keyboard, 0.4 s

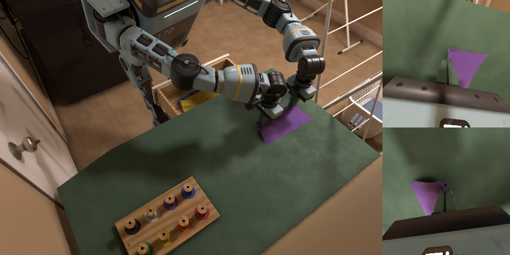R 289 816 611, 1 100 -1, -54 1 84, 2. L 437 815 709, 0 100 -1, 52 -1 -85, 2. Base. Camera 1645, 0 81 58, 100 0 0

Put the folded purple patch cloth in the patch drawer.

R> a13 r40 w4 x1 L> a12 r39 w4 z2
